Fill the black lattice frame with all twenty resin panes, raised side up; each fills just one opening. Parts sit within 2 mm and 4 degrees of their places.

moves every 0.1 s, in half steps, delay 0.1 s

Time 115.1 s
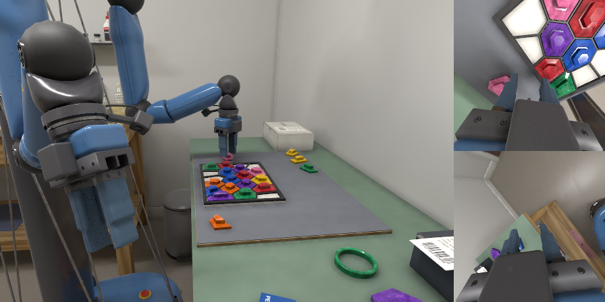C517 R469551321529590468417540538039e408544388 L502580492500600499433499425041e426544496

L503500576502562500500
L502506552502544500500
L500514532502526500500
L500512516502512500500
L500504504500504500500
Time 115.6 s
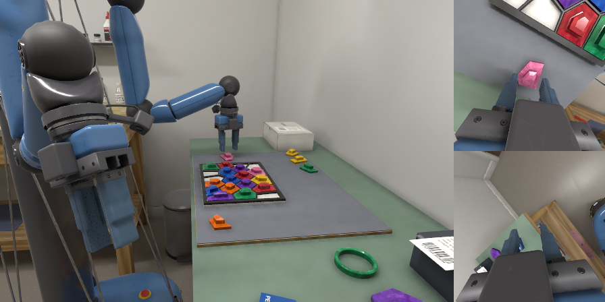C517 R469551321529590468417540538039e408544388 L503581508500600500408500460041e427544497

hold
hold
L500512500
L500522500502500500500
L498524500
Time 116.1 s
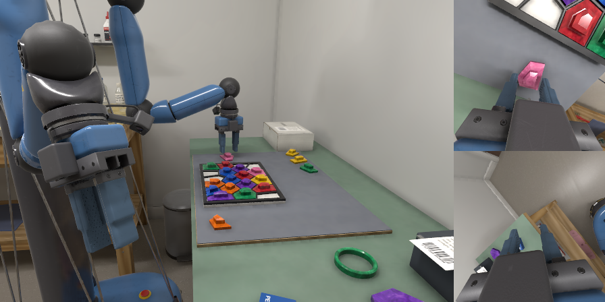C517 R469551321529590468417540538039e408544388 L503584508500600500408500461041e426544497

L498520500500500500460
hold
hold
hold
L502500500
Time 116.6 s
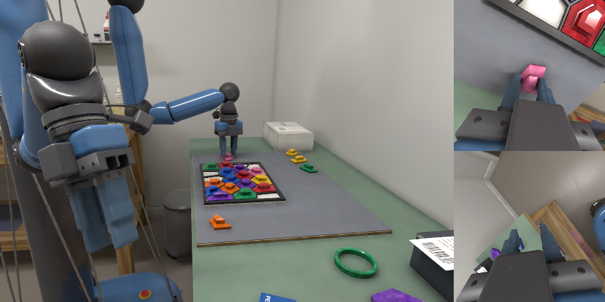C517 R469551321529590468417540538039e408544388 L503587508500600500408500461025e425544497

hold
L500498500
L500490500
L500478500500496500500
L505468493500482500500
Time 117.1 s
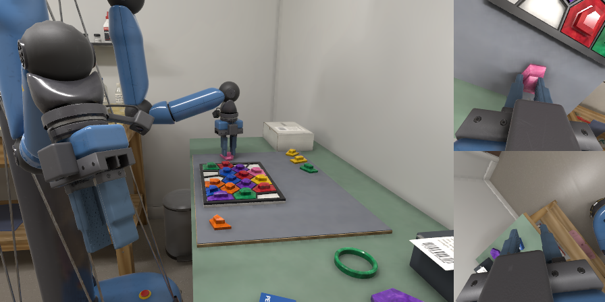C517 R469551321529590468417540538039e408544388 L503586508500600500408500461024e425544497

L508466487500464500500
L514472480500442500500
L519480473500424500500
L523488471500418500500
L521496471500418500500
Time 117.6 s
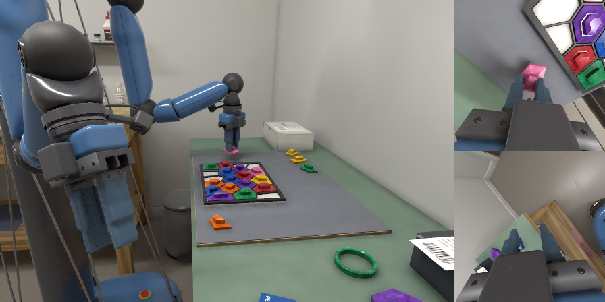C517 R469551321529590468417540538039e408544388 L507578503500600501438501421024e430544497

L521500471500416500500
L521500471498416498500
L521500473498416498500
L521500471500416500500
L521498471500416500500
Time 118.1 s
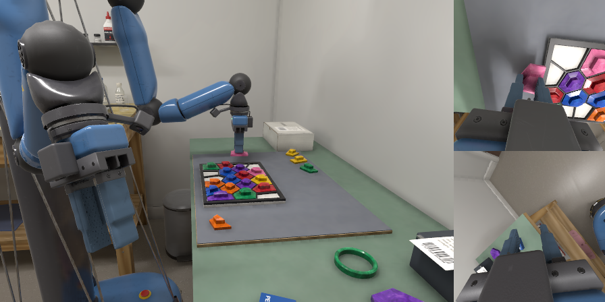C517 R469551321529590468417540538039e408544388 L512578496500600500505500400024e435543496

L523498471500416498500
L521500471500416498500
L521500471500416500500
L521498471498416500500
L521498471500416500500
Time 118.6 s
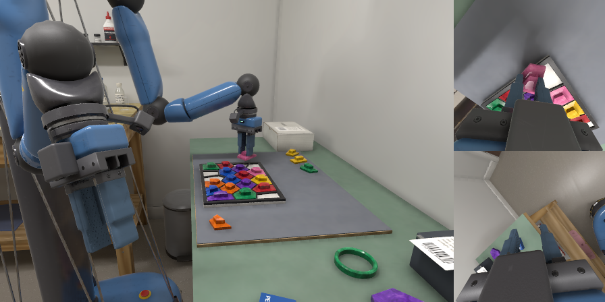C517 R469551321529590468417540538039e408544388 L518578487500600501580501440024e441542494

L521500471500416498500
L521500473500420498500
L515504478500434500500
L510510485500452500500
L507516491500474500500
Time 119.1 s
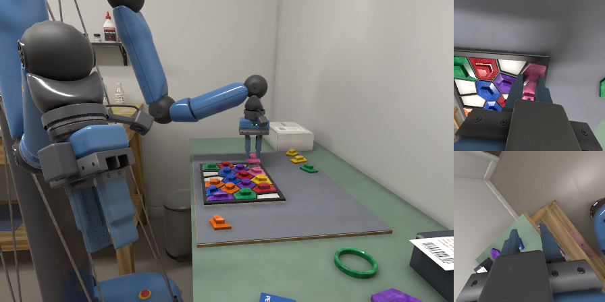C517 R469551321529590468417540538039e408544388 L523579480499600501600501506024e447541492

L502520498
L498514500
hold
hold
L500502500
L502504500500502500500
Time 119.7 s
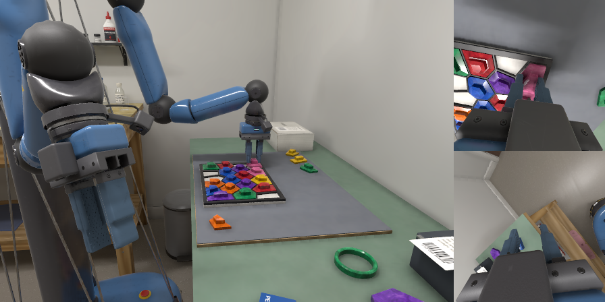C517 R469551321529590468417540538039e408544388 L524582480499600501599500513024e447541492

L500506500
L500508500
L500510500
L500508500500500500510
hold
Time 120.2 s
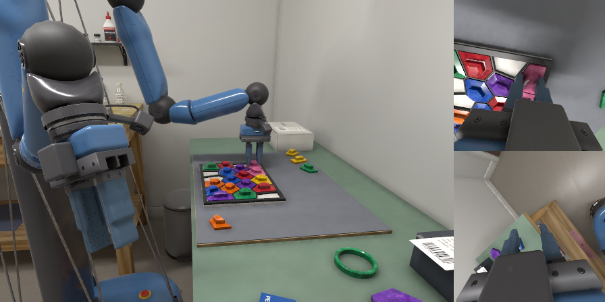C517 R469551321529590468417540538039e408544388 L524584479499600501599501512024e447541492

hold
hold
hold
hold
hold
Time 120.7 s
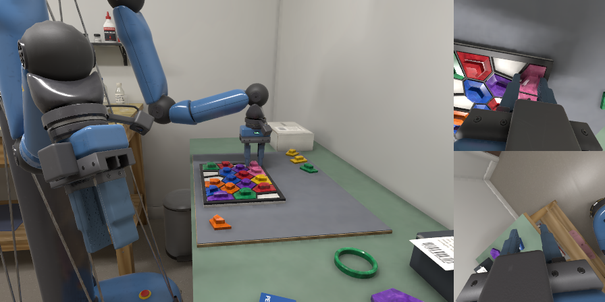C517 R469551321529590468417540538039e408544388 L524585479499600501599501512034e447541492

hold
L500484500
L502472502500500500514
L511474505
L520482512
L541492521
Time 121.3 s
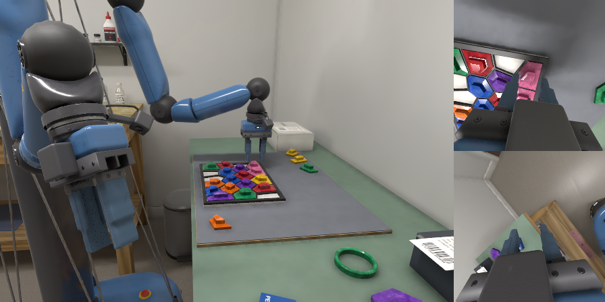C517 R469551321529590468417540538039e408544388 L526580480500600501599500512045e448540492

L562498531
L586500542
L603500552500498498500
L612498555
L607498553
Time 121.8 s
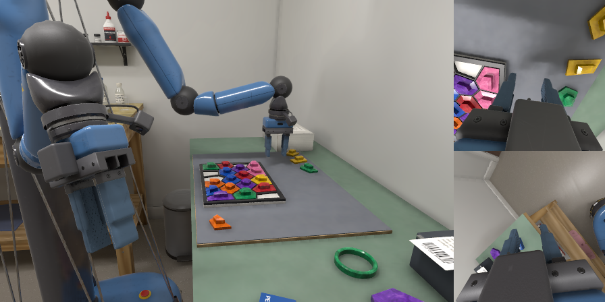C517 R469551321529590468417540538039e408544388 L544580489499600500599501513048e466533494

L592498545
L571498536
L547506524
L528512515
L513508506
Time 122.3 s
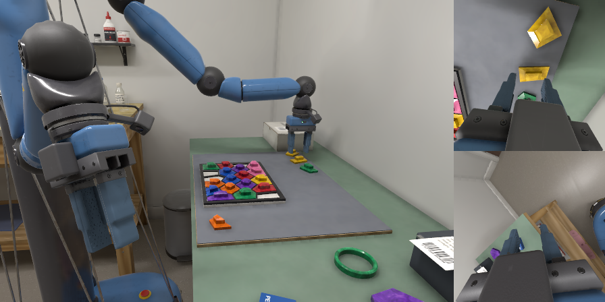C517 R469551321529590468417540538039e408544389 L567581501499600500599501513048e487517498

L504502501
hold
hold
L500512500500498500500
L500524500
L498524500
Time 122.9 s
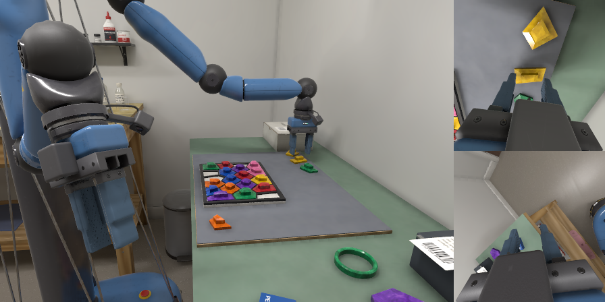C517 R469551321529590468417540538039e408544388 L568583501500600501599500514048e489515498

L498518500500500500460
L500510500500500500460
L500504500500500500460
hold
L498500500500500500461
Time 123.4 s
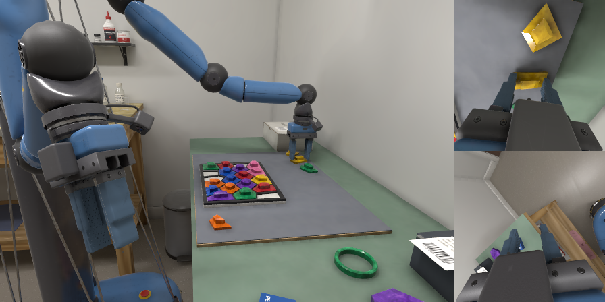C517 R469551321529590468417540538039e408544388 L568587501500600500599500514040e490514498

hold
L500496500
L500488500
L500478498500502500500
L495470493500510500500
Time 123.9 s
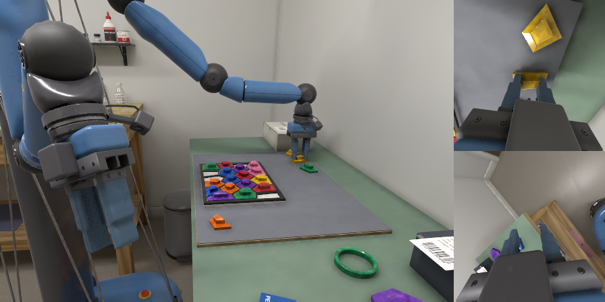C517 R469551321529590468417540538039e408544388 L568586501500600500599500514030e489515498

L492466483500520500500
L484470468500540500500
L476480453500560500500
L471490441500574500500
L466496434500582502500
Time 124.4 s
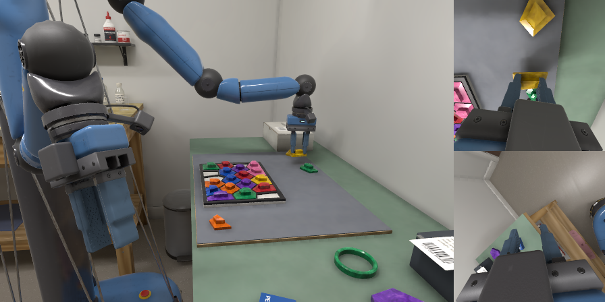C517 R469551321529590468417540538039e408544388 L565578495501600501599500484030e485520495

L465500432500586502500
L465500432498588500500
L465500432498588500500
L465500432500588500500
L465500432500586500500
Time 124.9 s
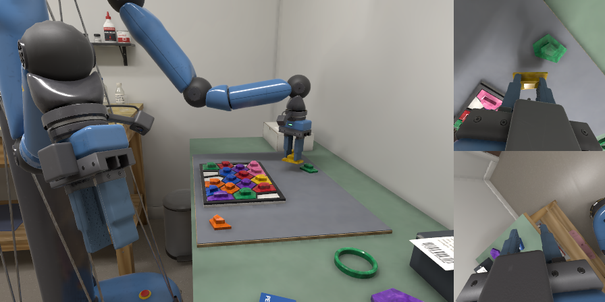C517 R469551321529590468417540538039e408544388 L555578476500600500556500417030e476526488

L465500432500586502500
L465498430500588502500
L465498430500588500500
L465500432500588500500
L465500432500588500500
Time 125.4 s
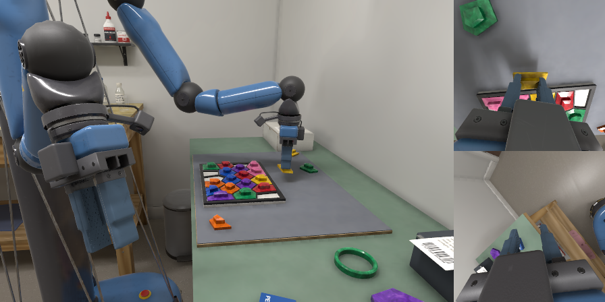C517 R469551321529590468417540538039e408544388 L546578457500600500476500403030e470529481

L465500432500588500500
L465500432500588500500
L465498432500588502500
L466498434500586502500
L470500439498578500500
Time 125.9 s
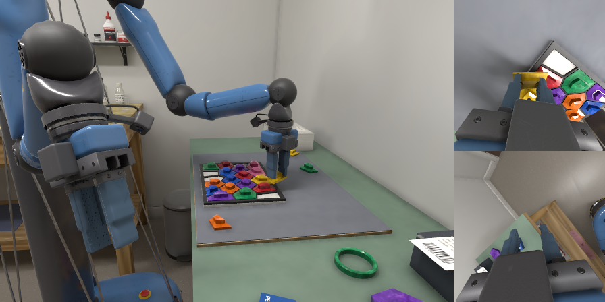C517 R469551321529590468417540538039e408544388 L536578438500600501411500454030e466530474

L475500449498566500500
L481504464500546500500
L487510477500528500500
L495518491498514500500
L498520498
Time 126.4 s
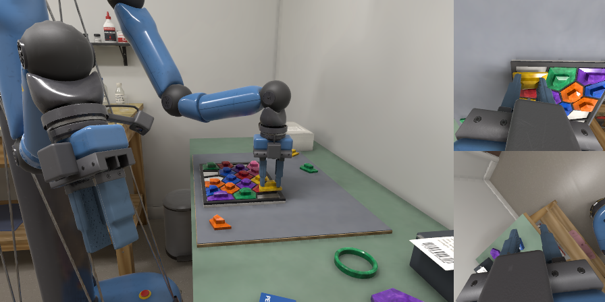C517 R469551321529590468417540538039e408544388 L530579425500600500400500506030e464530469

L500514502
hold
hold
hold
hold
L500502500
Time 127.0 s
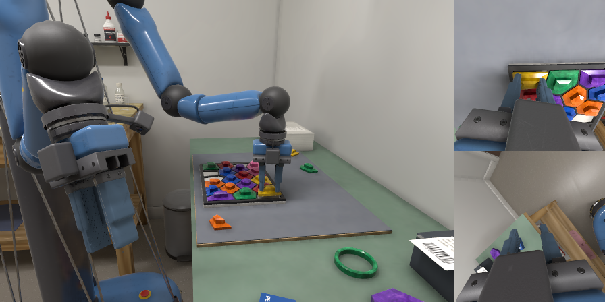C517 R469551321529590468417540538039e408544388 L530582425500600499400500508030e463530469

L500504500
L498506500500498500500
L498508500
L500510500
L500508500500500500510
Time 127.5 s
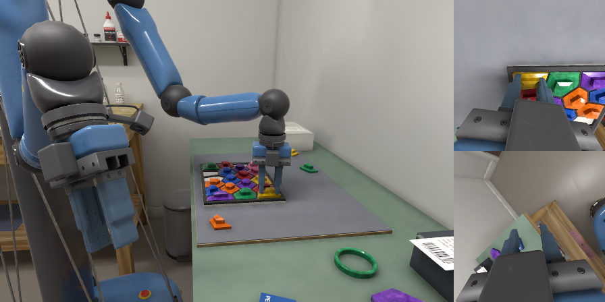C517 R469551321529590468417540538039e408544388 L530584425500600500400500507030e463530469

hold
L500502500
L500500500
hold
hold
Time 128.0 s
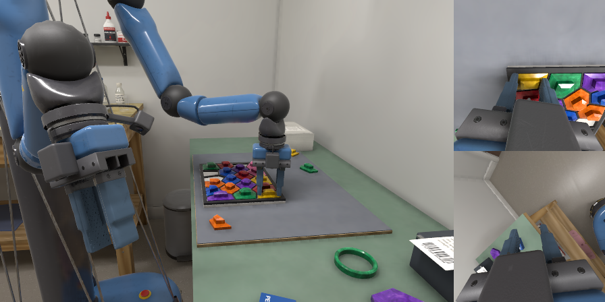C517 R469551321529590468417540538039e408544388 L530585425500600499400500507040e463530470

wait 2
L500484500
L498472500500502500505
L493474493500504500500
L484482484500508500500
L470490471500518500500
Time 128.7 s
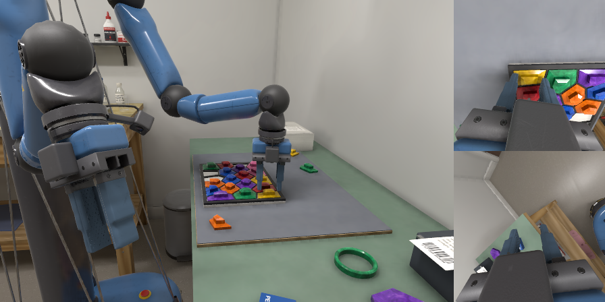C517 R469551321529590468417540538039e408544388 L529581425500600499400500508040e463530469

L454498455500528500500
L436500437502536500500
L422500425502544500500
L418500422500548500500
L420498423500546502500
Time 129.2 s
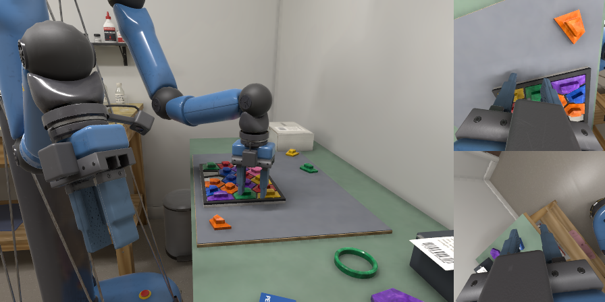C517 R469551321529590468417540538039e408544388 L515580411501600500407500536045e457531464

L433498434500540502500
L449500448498532500500
L466508466498520500500
L477514481500512500500
L491510491
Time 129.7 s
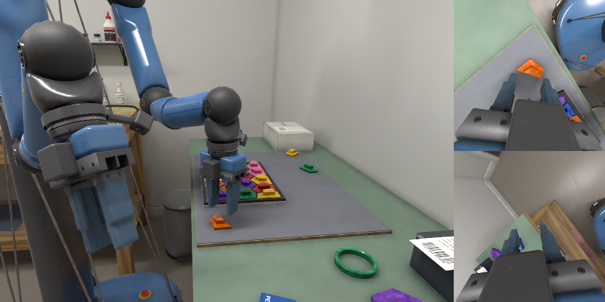C517 R469551321529590468417540538039e408544388 L499580395500600500424500565045e451531458

hold
L500500500
hold
L500502500
L500512500
L500522500
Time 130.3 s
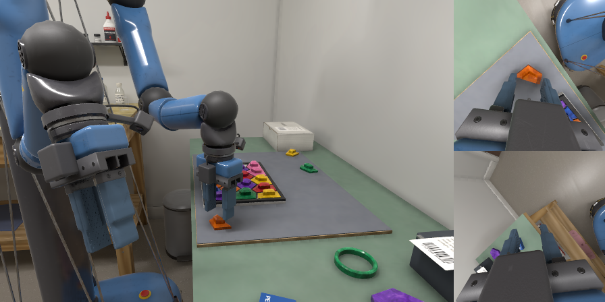C517 R469551321529590468417540538039e408544388 L497582393500600500426500567045e450531458

L498522500
L498518500500500502460
L500510500500500500460
L502504500500500500460
L500500500
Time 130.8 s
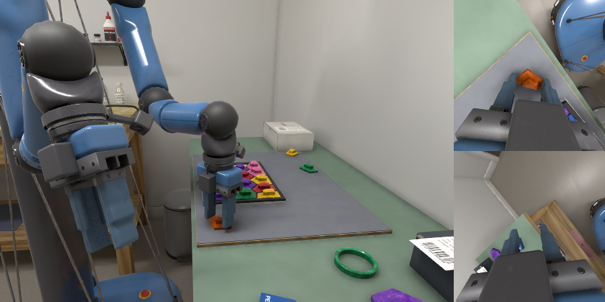C517 R469551321529590468417540538039e408544388 L497587393500600500426500567045e450531458

L500498500500500500467
hold
hold
L500488502
L500478502
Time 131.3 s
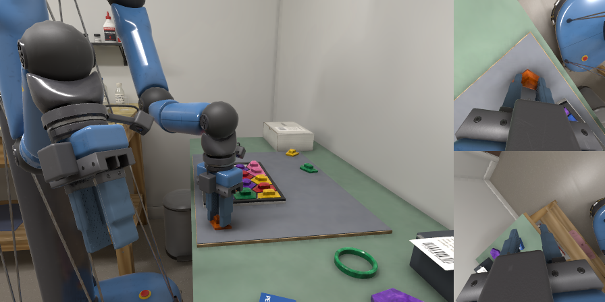C517 R469551321529590468417540538039e408544388 L497587393500600500426500567028e450531458

L501470510500496500500
L505466522500492500500
L511470543500486500500
L518480566500478500500
L523490592500468500500
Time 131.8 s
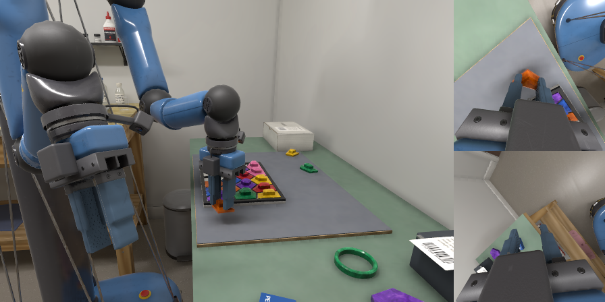C517 R469551321529590468417540538039e408544388 L499579400500600500420500561028e450532461

L528496609500462500500
L529500617500460500500
L527500620502460500500
L523500622502460500500
L521502622502458500500
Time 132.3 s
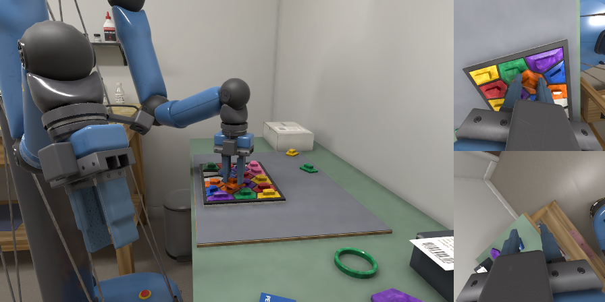C517 R469551321529590468417540538039e408544388 L507578431500600499404500528028e446539477

L521502624502458500500
L521500624502460500500
L518500627500460500500
L516500625500460500500
L513500607502466500500
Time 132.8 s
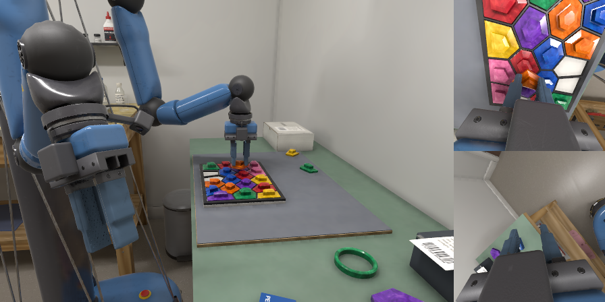C517 R469551321529590468417540538039e408544388 L512578465500600499401500489028e440542490

L510500583502474500500
L507504556502482500500
L504510534502488500500
L502518516
L500522504
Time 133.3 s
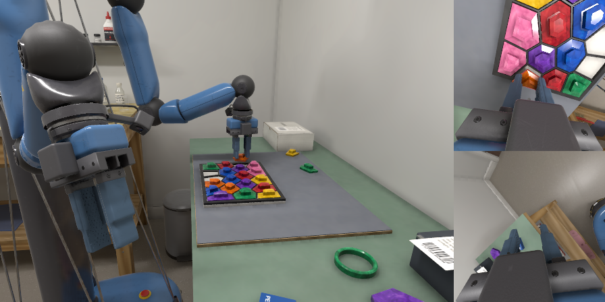C517 R469551321529590468417540538039e408544388 L514580483500600500405500470028e438543494

L500514500
hold
L500500500
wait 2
L500502500
L500506500
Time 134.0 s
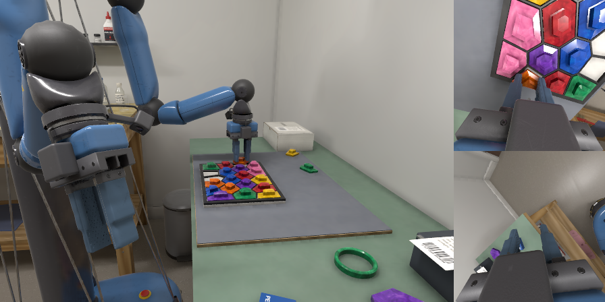C517 R469551321529590468417540538039e408544388 L514582483500600500405500470028e437543494

L498508500
L500508500
L500508500
L500508500500500500510
hold
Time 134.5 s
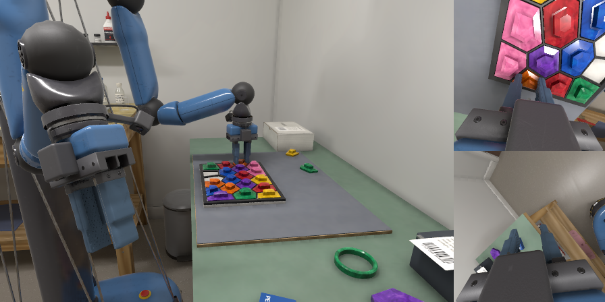C517 R469551321529590468417540538039e408544388 L514585483500600500404500470028e436543494

hold
L500500500
hold
hold
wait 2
L500484500
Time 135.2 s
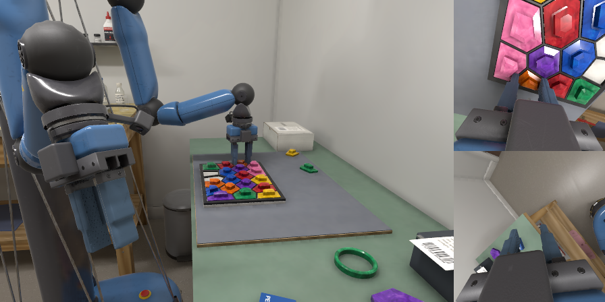C517 R469551321529590468417540538039e408544388 L514585483500600500404500470038e436543494

L500470502500500500503
L509472507500502500500
L520482514500508500500
L538492528500516500500
L558498543500524500500
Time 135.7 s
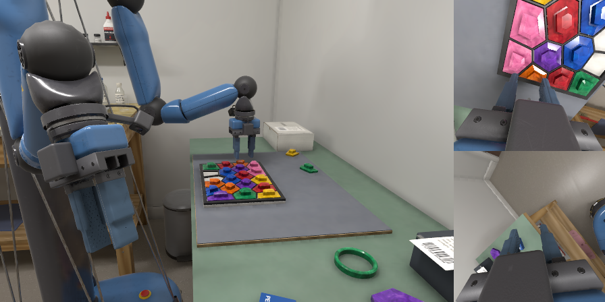C517 R468551321529590468417540538039e408544388 L517580485500600500403500475041e439542494

L580500561500532500500
L598500573500538500500
L604500578500542500500
L604498578502544500500
L604498578502544498500
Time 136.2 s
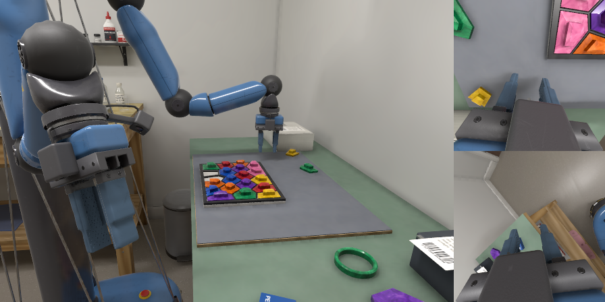C517 R469551321529590468417540538039e408544388 L541580503499600499400499508041e460536498

L602498576500542498500
L587498566500536498500
L569500552502528498500
L546506533502518498500
L527510519502510498500
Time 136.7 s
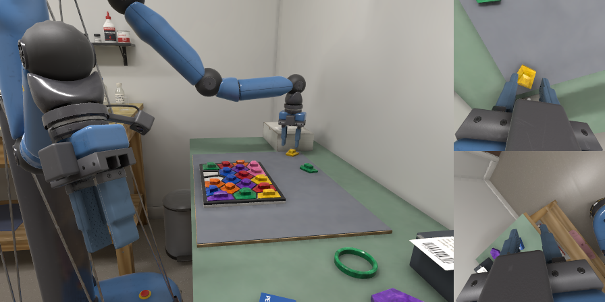C517 R469551321529590468417540538039e408544389 L564580521500600500409500541041e484519507

L511510507
L504502501500502500500
hold
hold
L500514500
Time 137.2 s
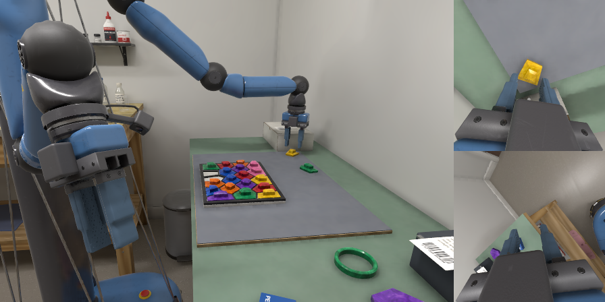C517 R469551321529590468417540538039e408544388 L567581523500600500410500544041e489514508

L500526500
L500526498
L500518500500500498460
L500510500
hold
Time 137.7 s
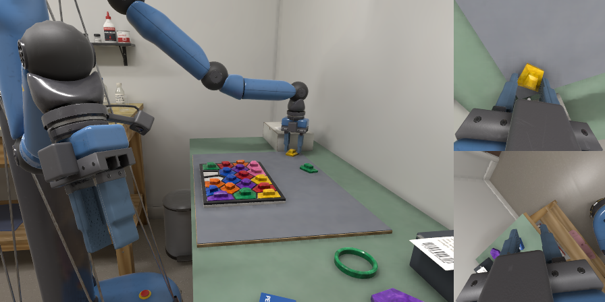C517 R469551321529590468417540538039e408544388 L567587523500600500410500544041e489513508

hold
hold
hold
L500496500
L500488500
L498478498500498500500
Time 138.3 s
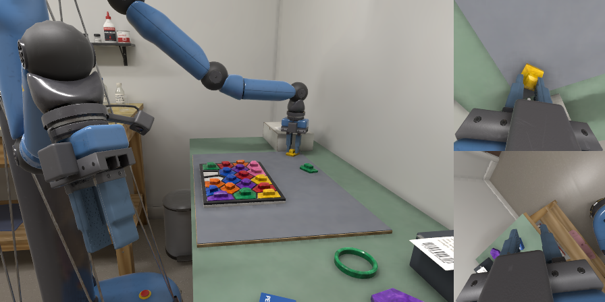C517 R469551321529590468417540538039e408544388 L567587522500600500410500544023e489514508

L489470491500490500500
L473466481500480500500
L451470466500460500500
L429478450500440502500
L411490436500426502500
